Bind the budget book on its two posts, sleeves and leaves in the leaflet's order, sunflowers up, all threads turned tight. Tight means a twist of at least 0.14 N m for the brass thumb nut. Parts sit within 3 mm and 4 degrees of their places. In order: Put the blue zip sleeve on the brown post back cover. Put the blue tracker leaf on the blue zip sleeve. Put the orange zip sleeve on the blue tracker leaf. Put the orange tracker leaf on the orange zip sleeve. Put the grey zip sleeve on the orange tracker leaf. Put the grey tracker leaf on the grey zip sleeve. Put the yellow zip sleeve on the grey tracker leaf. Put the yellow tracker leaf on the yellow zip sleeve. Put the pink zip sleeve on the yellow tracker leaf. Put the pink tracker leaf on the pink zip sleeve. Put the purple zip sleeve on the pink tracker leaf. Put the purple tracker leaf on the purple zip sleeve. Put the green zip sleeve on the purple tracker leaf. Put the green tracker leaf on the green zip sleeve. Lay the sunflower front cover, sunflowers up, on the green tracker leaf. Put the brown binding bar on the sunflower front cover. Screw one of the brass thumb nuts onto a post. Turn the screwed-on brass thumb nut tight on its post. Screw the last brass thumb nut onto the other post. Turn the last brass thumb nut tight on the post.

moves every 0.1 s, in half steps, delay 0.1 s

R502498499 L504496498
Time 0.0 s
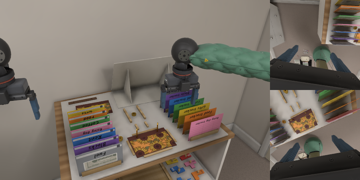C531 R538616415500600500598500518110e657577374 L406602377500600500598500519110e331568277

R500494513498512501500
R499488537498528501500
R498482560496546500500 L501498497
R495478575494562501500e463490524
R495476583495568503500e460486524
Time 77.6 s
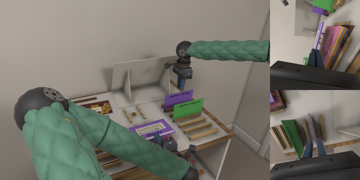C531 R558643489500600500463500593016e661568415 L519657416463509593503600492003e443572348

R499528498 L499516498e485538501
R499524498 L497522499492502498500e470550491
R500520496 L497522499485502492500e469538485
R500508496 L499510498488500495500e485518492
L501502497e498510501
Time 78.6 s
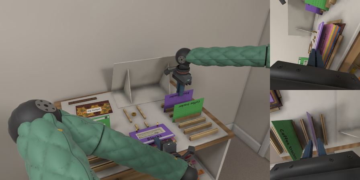C531 R558650489500600500463500593016e661572417 L519662416464517592506598484003e438580346

hold
R498492496 L500496496
R495470496 L506494481
R492444493e477484499 L511486465499500498500
R477422483505500502500e475470495 L500466459491500496500
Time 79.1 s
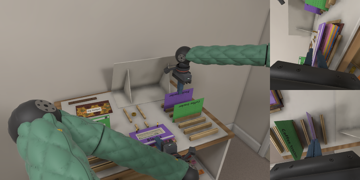C531 R557647489500600500463500593000e660571416 L520662414464518592506598483016e438580346

R458408473511500503500e474466494 L484446461483500493500
R447404465512500505500e472468495 L468432470479500491500
R444410460514500504500e471466493 L458430482474498489500
R447424453520500507500e483464489 L453438493471498488500
R449438443526500511500e494462485 L447446499468500488500
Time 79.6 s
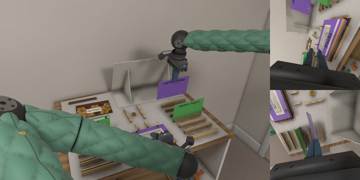C531 R545624481496599511464488592000e658559413 L513647406466537586514593465016e427568332

R461466437529500512500e510470485 L446460504468500488500
R471488429533500514500 L440468512470500487500
R481504426534500513500 L442480518471500488500
R482510425534500513500 L437488523471500488500e471492447
R482510428533500514500 L435492526471500488500e479494457
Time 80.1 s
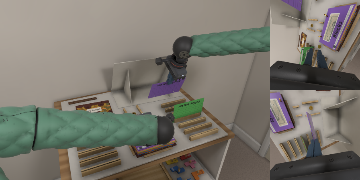C531 R536619463485590541467457584000e665548407 L497639410471564571524577440016e414558309

R484510429533500514500 L435494526469500489500e483500468
R483512427534500513500 L435494526468500488500e486506478
R483516430536500512500 L436494525470500487500e491506487
R482524433536500512500 L435494526471500488500e496506497
R481528435535498515500 L435494526469500489500
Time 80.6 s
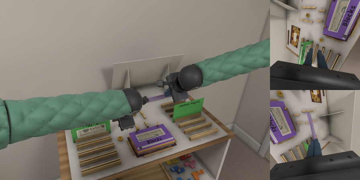C531 R531623444474569567475428565000e666543404 L479638417481584550531554422016e410557298

R481536440535498515500 L436494525469500489500
R480546442534500513500 L436494525471500488500
R478550446534500513500 L438492524471500488500
R478554446535500515500e410552535 L436490525469500489500
R479556448534500513500 L440490523471500488500
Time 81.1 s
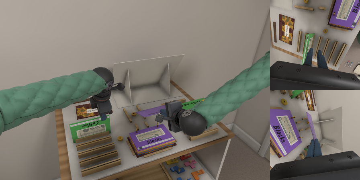C531 R525635428466540585485408537000e652551410 L461636425491597523536525410016e409560299

R479558448534500513500 L440492523472500490500e519518547
R481564456531500511500 L447502524476500493500e521518552
R485566467525500509500 L462512523481500494500e520526553
R490554481517500507500 L476518515489500497500e515524540
R496538488509500504500 L490518510
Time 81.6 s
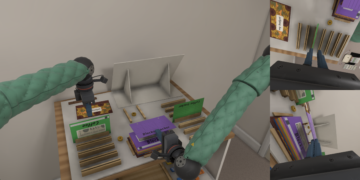C531 R520651417463513592495401512000e626567417 L447638431500600502536502407016e412564308

R502514495 L499508503
R503502496
R502498499
hold
hold
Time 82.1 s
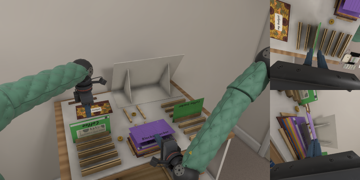C531 R519657416463509593497400508000e621572418 L445640432500600500537500407016e412565310

hold
L504496500
R504496500 L507494501
hold
R504498500
